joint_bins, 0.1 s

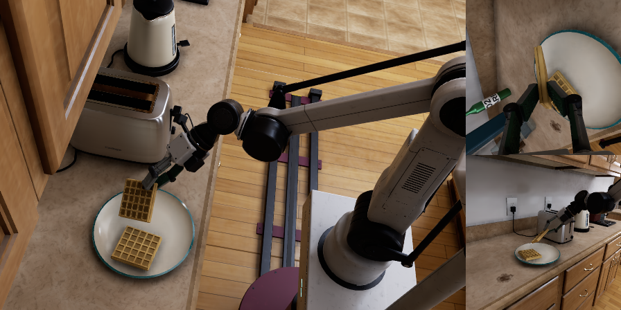R joints 14 4 134 38 63 30, 585 5 133, 56 43 -71, -56 -43 -71, 14. Torso joints 287. Camera 466 615 1130, -5 -60 -80, -98 -13 16

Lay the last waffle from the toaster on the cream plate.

130 132 137 129 129 126 27 128
